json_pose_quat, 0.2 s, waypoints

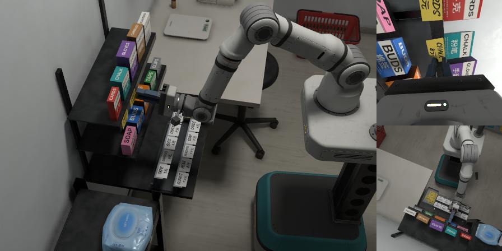R 753 111 311, 98 -10 14, -14 2 99, 14. Camera 487 1201 1446, 6 -65 -76, -100 -9 0
{"arm": {"position": [0.753, 0.111, 0.311], "rotation": [0.562, 0.487, 0.438, 0.505], "gripper": 0.014}}

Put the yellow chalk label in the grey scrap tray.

{"arm": {"position": [0.754, 0.111, 0.304], "rotation": [0.562, 0.486, 0.437, 0.506]}}
